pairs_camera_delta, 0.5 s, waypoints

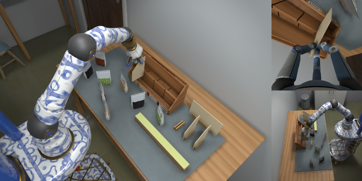R 25 -172 1212, 30 38 87, -62 -62 48, 0, tips 0 -9 146, 5 4 146, -6 4 146. Base. Camera 1078, 0 -61 -79

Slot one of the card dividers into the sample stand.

position x=+3 y=+8 z=+8 rotation rx=+0.1 ry=+0.1 rz=+0.0 grip=+27 thumb thumb_x=+0 thumb_y=+24 thumb_z=-16 index index_x=-24 index_y=-20 index_z=-22 middle middle_x=+24 middle_y=-19 middle_z=-22 | base forward=+0 left=+0 turn_left=+0.0
